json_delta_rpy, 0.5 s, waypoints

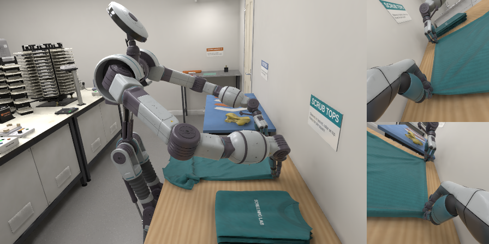R 780 -200 38, 1 2 -100, 37 93 2, 0, tips 22 50 154, 32 66 155, 6 59 154. L 793 229 40, 11 -13 -99, -36 92 -16, 0, tips 20 -50 154, 30 -63 155, 7 -61 154. Base. Camera 482 -1335 763, -13 93 -35, 99 12 -7

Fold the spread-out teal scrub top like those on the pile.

{"right": {"position": {"x": 17.0, "y": -3.3, "z": 1.1}, "rotation": {"roll": -0.5, "pitch": 0.0, "yaw": 0.0}, "thumb": {"thumb_x": 4.1, "thumb_y": 37.5, "thumb_z": -18.4}, "index": {"index_x": -4.0, "index_y": -25.6, "index_z": -12.1}, "middle": {"middle_x": 0.7, "middle_y": -9.9, "middle_z": -6.2}}, "left": {"position": {"x": 2.1, "y": -0.1, "z": 0.4}, "rotation": {"roll": 0.0, "pitch": 0.1, "yaw": 0.0}, "thumb": {"thumb_x": 6.7, "thumb_y": -38.2, "thumb_z": -18.5}, "index": {"index_x": -1.8, "index_y": 26.1, "index_z": -12.5}, "middle": {"middle_x": -0.5, "middle_y": 11.6, "middle_z": -6.5}}, "base": {"forward": -0.2, "left": 0.0, "turn_left": 0.0}}
